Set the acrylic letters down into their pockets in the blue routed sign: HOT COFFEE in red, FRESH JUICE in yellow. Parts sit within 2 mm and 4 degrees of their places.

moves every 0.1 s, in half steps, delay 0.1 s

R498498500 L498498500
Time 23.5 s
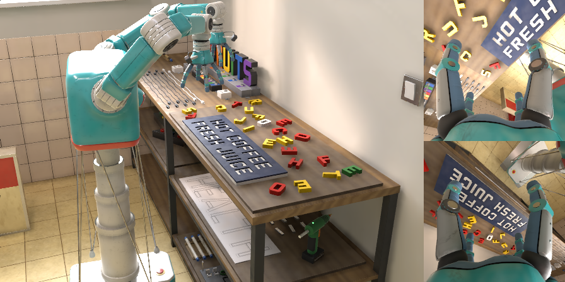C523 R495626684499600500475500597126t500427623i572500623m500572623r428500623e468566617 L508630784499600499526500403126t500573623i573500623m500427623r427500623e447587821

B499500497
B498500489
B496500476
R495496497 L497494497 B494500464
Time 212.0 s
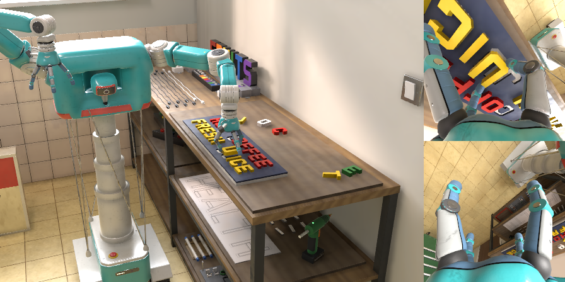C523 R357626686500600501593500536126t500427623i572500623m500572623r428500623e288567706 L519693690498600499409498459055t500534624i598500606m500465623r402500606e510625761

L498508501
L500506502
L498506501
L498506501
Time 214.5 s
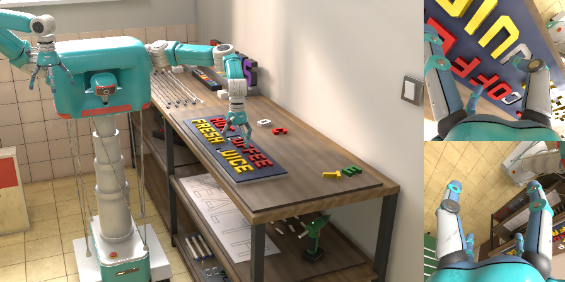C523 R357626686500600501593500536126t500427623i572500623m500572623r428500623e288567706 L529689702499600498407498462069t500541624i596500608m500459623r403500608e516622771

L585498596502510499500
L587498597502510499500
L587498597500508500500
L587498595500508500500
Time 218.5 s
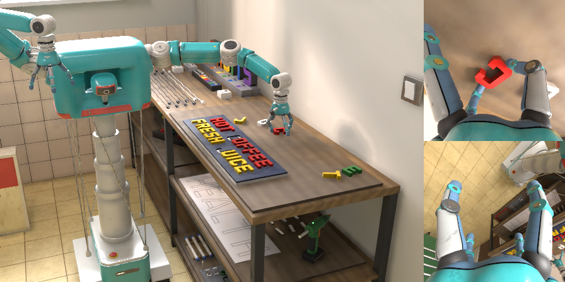C523 R357626686500600501593500536126t500427623i572500623m500572623r428500623e288567706 L576699753501600500403501476055t500534623i598500607m500465623r402500606e523624799

L498468501
L492460500
L471460491500498500500
L446464478500496500500
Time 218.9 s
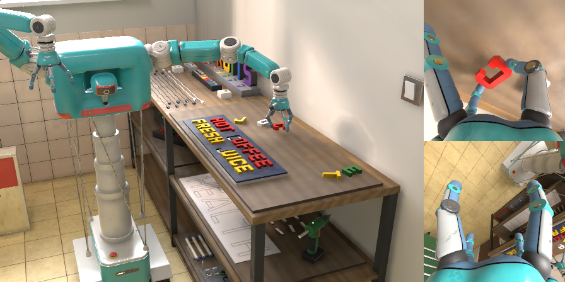C523 R357626686500600501593500536126t500427623i572500623m500572623r428500623e288567706 L574693753501600500403501476055t500534623i598500607m500465623r402500606e523622801

L416478466500494500500
L396490457500492498500
L388498455500492498500
L386498454500492498500
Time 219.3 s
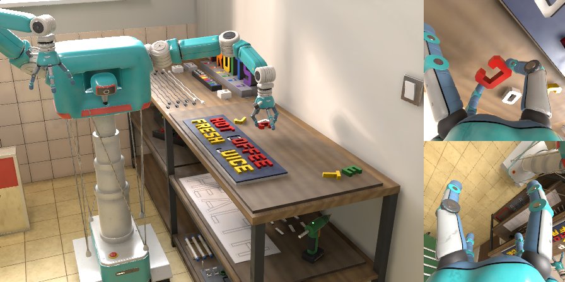C523 R357626686500600501593500536126t500427623i572500623m500572623r428500623e288567706 L552689743502600501404502471055t500534623i598500607m500465623r402500606e523615806

L388498455500492500500
L396500457498492500500e500496477
L416508464498492500500
L437516473500494500500
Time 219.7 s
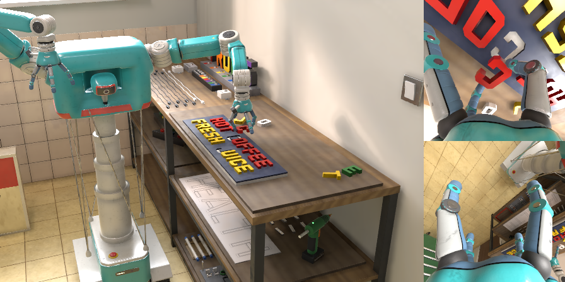C523 R357626686500600501593500536126t500427623i572500623m500572623r428500623e288567706 L532690734503600500406503466055t500534623i598500607m500465623r402500606e523615804

L462516486
L481508495
L492502500
hold
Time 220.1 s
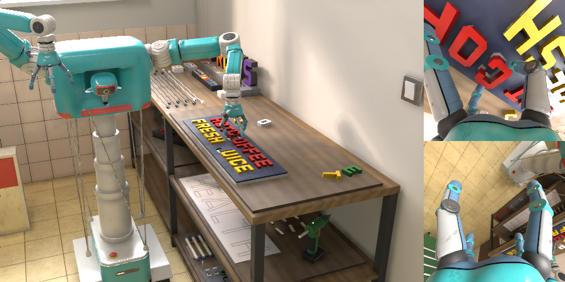C523 R357626686500600501593500536126t500427623i572500623m500572623r428500623e288567706 L525693731503600501407503464055t500534623i598500607m500465623r402500606e523616800

hold
hold
hold
L502500500
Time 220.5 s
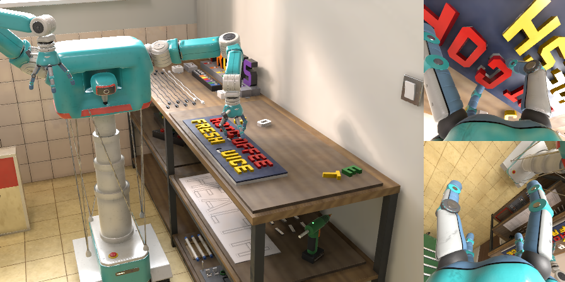C523 R357626686500600501593500536126t500427623i572500623m500572623r428500623e288567706 L525693731503600501407503464055t500534623i598500607m500465623r402500606e523616800

L502502499500500502500
L502502500
L500502500500500502500
L500504500
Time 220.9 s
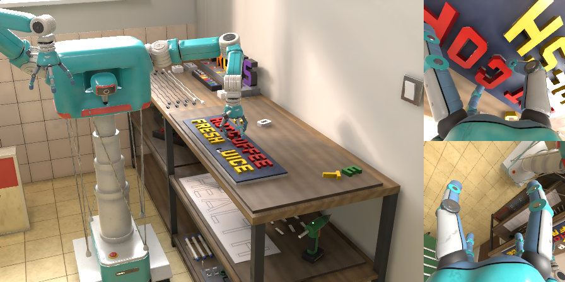C523 R357626686500600501593500536126t500427623i572500623m500572623r428500623e288567706 L525694731502600501407502464055t500534623i598500607m500465623r402500606e523617799

L500506500
L500506502
L500504502
L500504502
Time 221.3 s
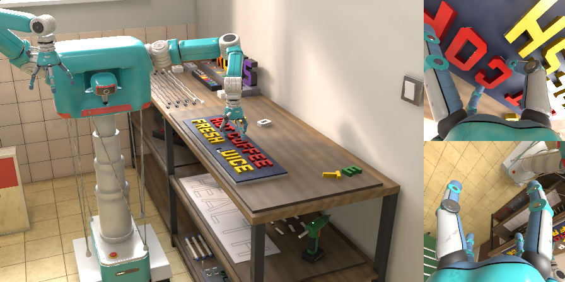C523 R357626686500600501593500536126t500427623i572500623m500572623r428500623e288567706 L525696731502600501407502464055t500534623i598500607m500465623r402500606e523618799

hold
L500500502
Lt500499500m500503499
Lm500505499
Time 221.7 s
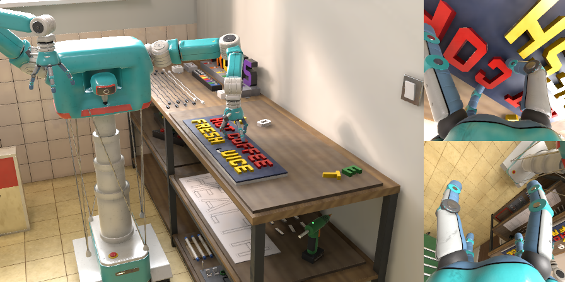C523 R357626686500600501593500536126t500427623i572500623m500572623r428500623e288567706 L525696731502600500407502464055t500534623i598500607m500465623r402500606e523618799

Lt500498501m500507499
Lm500506499
Lt500499500m500502500
Lt500501499m500499500
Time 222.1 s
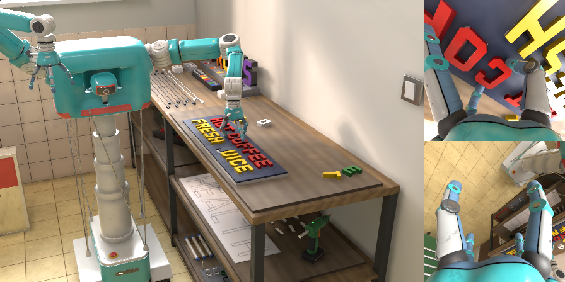C523 R357626686500600501593500536126t500427623i572500623m500572623r428500623e288567706 L525696731501600500407501464056t500534624i598500607m500465624r402500606e523618799

Lt500502499m500497500
L500498500t500503500m500496500
L500494500t500505500m500495500
L500488502t500506500i499500501r501500501
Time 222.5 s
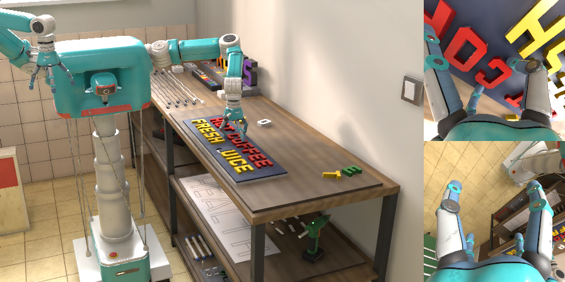C523 R357626686500600501593500536126t500427623i572500623m500572623r428500623e288567706 L525696731502600501407502464062t500537623i598500607m500462624r402500606e523618799

L499480504t500504500m500498500r502500502
L502474509500496500500t500501500i498500502
L507474531500488500500
L512478559500478500500
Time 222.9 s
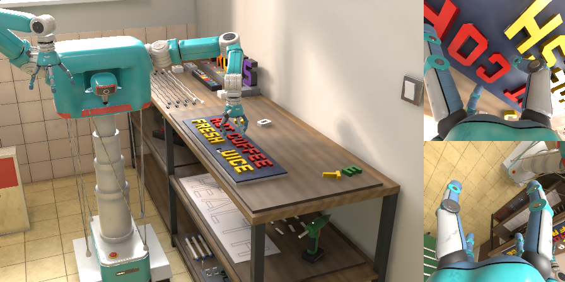C523 R357626686500600501593500536126t500427623i572500623m500572623r428500623e288567706 L526692732502600501407502462068t500541623i597500608m500459624r403500608e523616800

L518486591500466502500
L522494615500456502500
L524498624500452502500
L524500624500450502500
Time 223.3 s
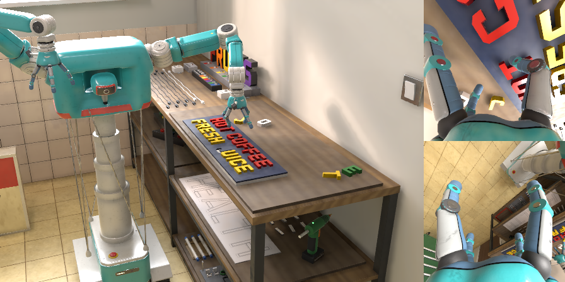C523 R357626686500600501593500536126t500427623i572500623m500572623r428500623e288567706 L531690756501600501424501435068t500541623i596500608m500459624r403500608e519607822

L525500620500452502500
L522502613500456502500
L519510594500464500500
L513516569500474500500e479486532
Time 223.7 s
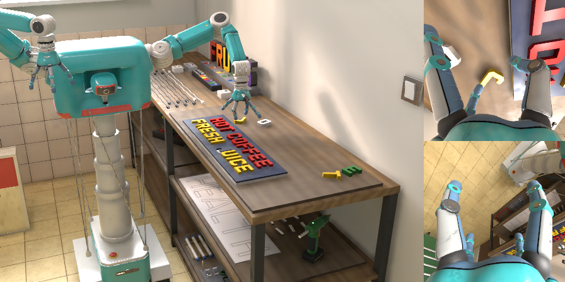C523 R357626686500600501593500536126t500427623i572500623m500572623r428500623e288567706 L535691778500600500447500415068t500541623i596500609m500459624r403500608e513600834

L508516539500484500500
L506510518500492500500
L502504509
hold
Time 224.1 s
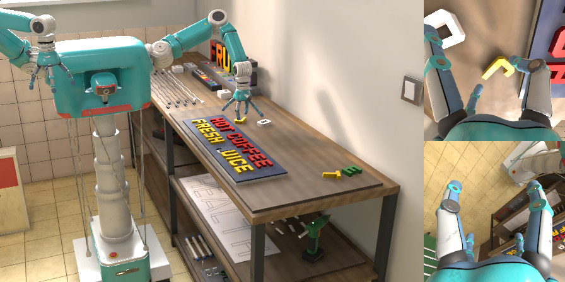C523 R357626686500600501593500536126t500427623i572500623m500572623r428500623e288567706 L536694786500600500457500410068t500541623i596500609m500459624r403500608e510598839

hold
hold
hold
hold
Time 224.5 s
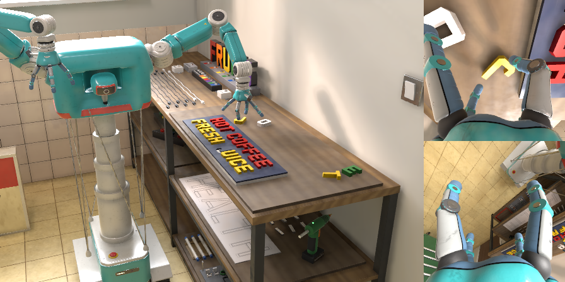C523 R357626686500600501593500536126t500427623i572500623m500572623r428500623e288567706 L536694786500600500456500410068t500541623i596500609m500459624r403500608e510598839

L500498500
L500500498
hold
hold
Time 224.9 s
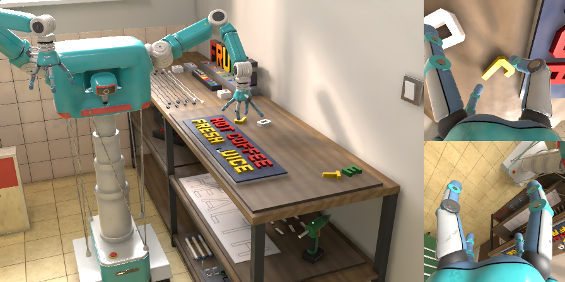C523 R357626686500600501593500536126t500427623i572500623m500572623r428500623e288567706 L536694786500600500456500410068t500541623i596500609m500459624r403500608e510598838

hold
L500500500
L500506500498498501500
L500514500
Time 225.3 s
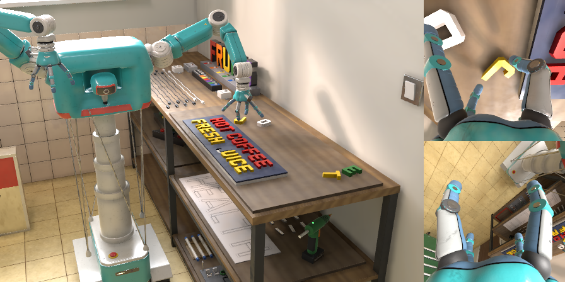C523 R357626686500600501593500536126t500427623i572500623m500572623r428500623e288567706 L537695786500600500456500410068t500541623i596500609m500459624r403500608e510598838

L500518500
L502514500
L500508500
L500502502
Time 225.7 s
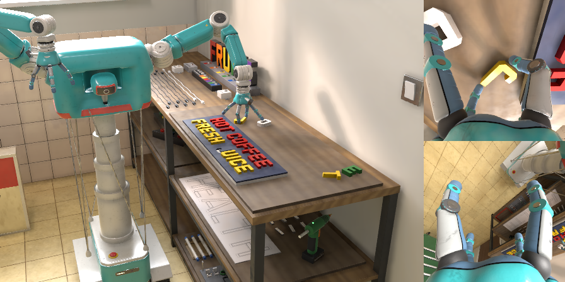C523 R357626686500600501593500536126t500427623i572500623m500572623r428500623e288567706 L537698786499600499457499410068t500541623i596500609m500459624r403500608e511599837

L500500502
hold
hold
Lt500492500i502500498m500508500r498500498
hold
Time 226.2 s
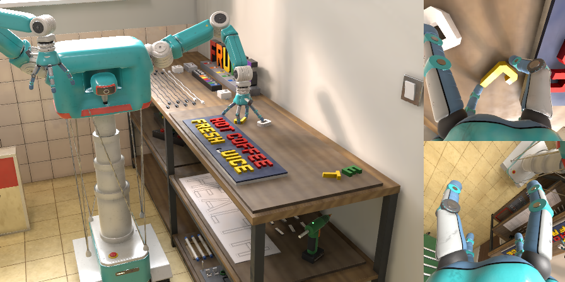C523 R357626686500600501593500536126t500427623i572500623m500572623r428500623e288567706 L537699786500600499457499410068t500540623i596500608m500459624r403500608e512600837

Lt500494500
Lt500497500m500504499
Lt500496499m500507498
Lt500494499m500509497
Lt500493498m500511497
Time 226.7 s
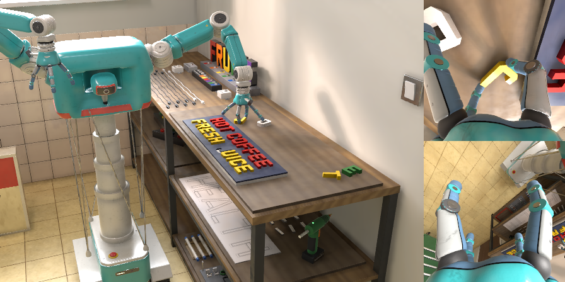C523 R357626686500600501593500536126t500427623i572500623m500572623r428500623e288567706 L537699786500600499457499410057t500535623i598500607m500465623r402500606e512600837

Lt500492498m500512497
Lt500490498m500513497
Lt500489497m500514497
hold
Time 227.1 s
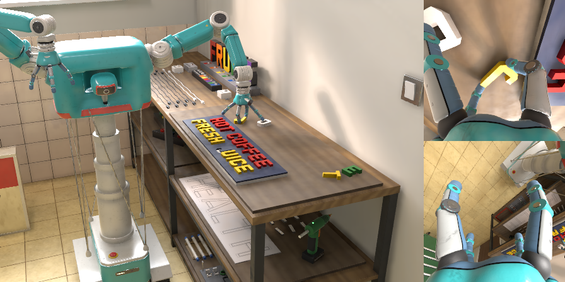C523 R357626686500600501593500536126t500427623i572500623m500572623r428500623e288567706 L537699786500600499457499410055t500534623i598500607m500465623r402500606e512600837

hold
L500490500
L500482500
L498468500
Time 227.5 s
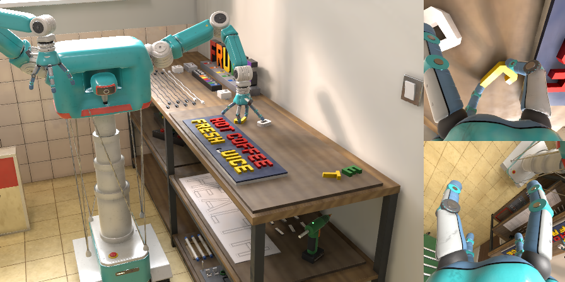C523 R357626686500600501593500536126t500427623i572500623m500572623r428500623e288567706 L537698786500600499457499410055t500534623i598500607m500465623r402500606e511600837

L497460495500502500500
L492458473500508500500
L487464447500514500500
L480478418500522500500
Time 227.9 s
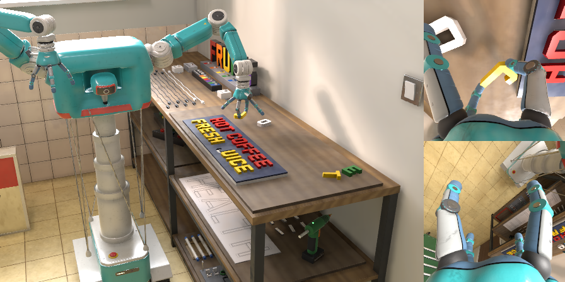C523 R357626686500600501593500536126t500427623i572500623m500572623r428500623e288567706 L536691783500600499455499411055t500534623i598500607m500465623r402500606e510598838

L477490397500528500500
L473496388498530500500
L472496385498530500500
L472494385498530500500
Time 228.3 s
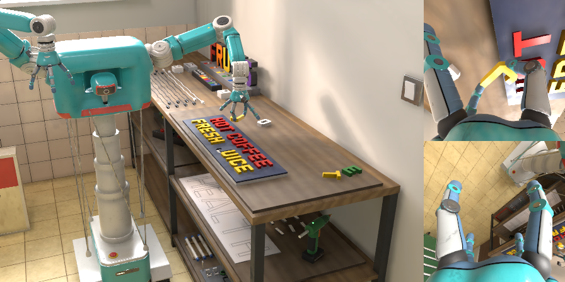C523 R357626686500600501593500536126t500427623i572500623m500572623r428500623e288567706 L531689762499600499439499421055t500534623i598500607m500465623r402500606e517604827

L473496388500530500500
L472496385500530500500e515534403
L472496385498530500500e506528398
L474494386498530500500
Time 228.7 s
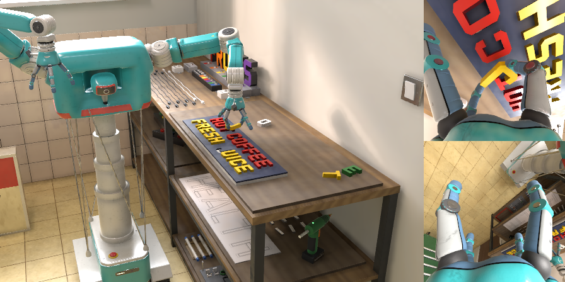C523 R357626686500600501593500536126t500427623i572500623m500572623r428500623e288567706 L526688737498600499423498437055t500534623i598500607m500465623r402500606e522613807

L473496390500530502500
L472496392498530501500
L475498398498528500500
L480506416498522500500
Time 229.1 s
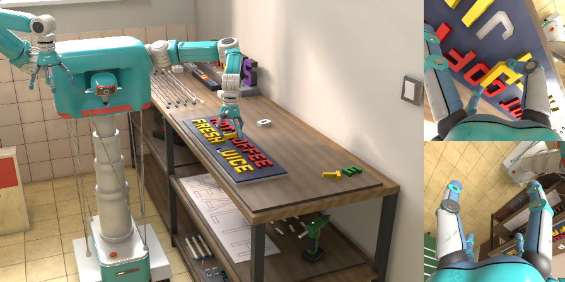C523 R357626686500600501593500536126t500427623i572500623m500572623r428500623e288567707 L520688712497600499410497456055t500534623i598500607m500465623r402500606e520620784

L485514438500516500500
L491512465498510500500
L496508484
hold
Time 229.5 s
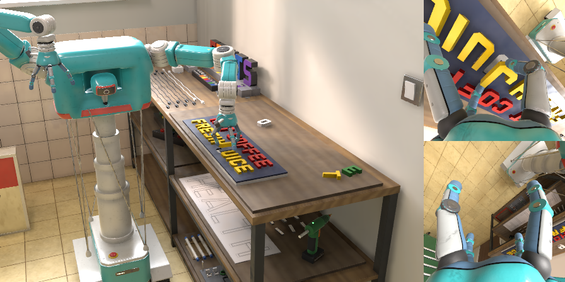C523 R357626686500600501593500536126t500427623i572500623m500572623r428500623e288567707 L516691697496600499405496468055t500534623i598500607m500465623r402500606e515624769

L500500502500500500500
hold
hold
hold
hold
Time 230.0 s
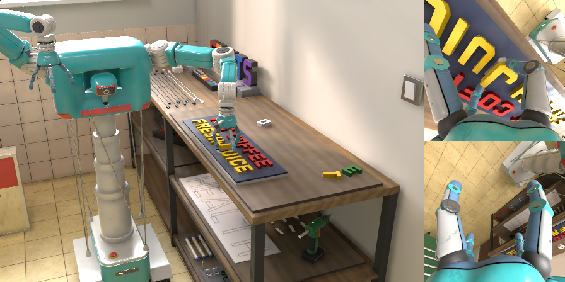C523 R357626686500600501593500536126t500427623i572500623m500572623r428500623e288567706 L516692697497600499405496469055t500534623i598500607m500465623r402500606e515625769

hold
L500496502
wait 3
L500496502
hold
hold
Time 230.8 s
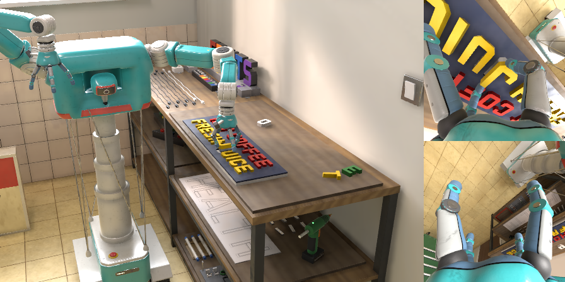C523 R357626686500600501593500536126t500427623i572500623m500572623r428500623e288567706 L516692697497600499405496469055t500534623i598500607m500465623r402500606e515625769

L498502501502502499500
L496508501504502499500
L496510501
L498510501502500499500
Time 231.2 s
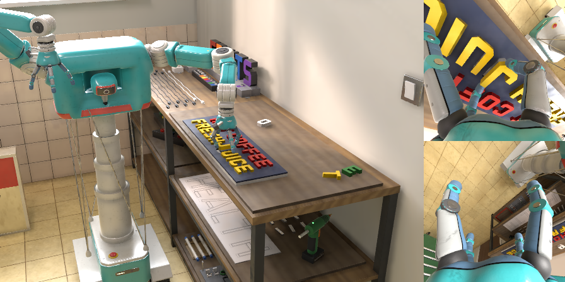C523 R357626686500600501593500536126t500427623i572500623m500572623r428500623e288567706 L516693697497600501405497469055t500534623i598500607m500465623r402500606e515625768

L500508502
L498506501
L498504501
L500504502
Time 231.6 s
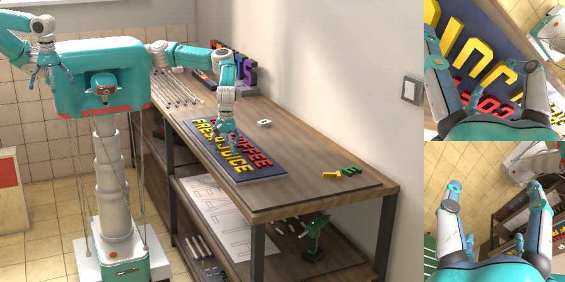C523 R357626686500600501593500536126t500427623i572500623m500572623r428500623e288567706 L516695697498600501405498469055t500534623i598500607m500465623r402500606e514626767

L500502500
L500502502
L500500502
hold
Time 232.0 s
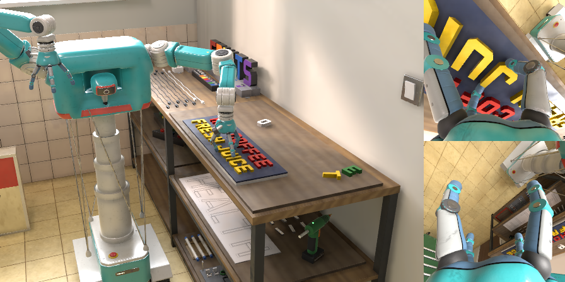C523 R357626686500600501593500536126t500427623i572500623m500572623r428500623e288567706 L516696697498600501405498469055t500534623i598500607m500465623r402500606e514627767

Lt500499500m500503500
Lm500505500
Lm500504500
Lt500498500m500502500
Lt500499500m500499500
